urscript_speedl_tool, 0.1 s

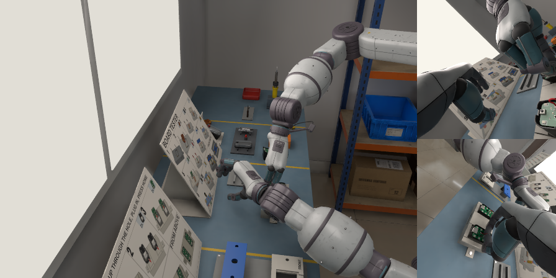R 214 807 1126, -13 99 11, -29 7 -96, 0, tips 24 48 134, 29 66 136, 9 55 79. L 64 771 1070, -51 70 49, 29 68 -67, 57, tips 21 -19 153, 30 -97 155, 5 -97 154. Base. Camera 1660, 0 49 87, 100 0 0

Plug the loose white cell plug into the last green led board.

speedl(in_tool([0.006, 0.001, 0.000, -0.03, 0.12, 0.00]), a=5) # right
rq_move(255) # right
set_thumb([0.000, 0.000, 0.000]) # right
set_index([0.000, 0.000, 0.000]) # right
set_middle([0.000, 0.000, 0.000]) # right
speedl(in_tool([0.000, 0.000, 0.000, 0.00, 0.00, 0.00]), a=5) # left
rq_move(133) # left
set_thumb([0.000, 0.000, 0.000]) # left
set_index([0.000, 0.000, 0.000]) # left
set_middle([0.000, 0.000, 0.000]) # left
set_base([0.000, 0.000, 0.00])
